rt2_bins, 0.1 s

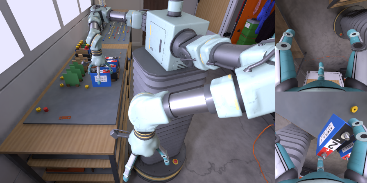R 382 -210 189, 0 1 -100, -22 -97 -1, 142, tips 0 -112 126, 75 36 143, -66 34 147. L 334 418 234, 0 0 -100, 0 -100 0, 142, tips 0 82 147, 71 -41 147, -71 -41 147. Base. Camera 438 639 729, -27 -72 -64, -94 34 1

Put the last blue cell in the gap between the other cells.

0 126 123 137 128 128 113 0 128 128 128 128 128 128 128 128 128 128 128 128 128 128 128 0 128 128 128 128 128 128 128 128 128 128 128 128
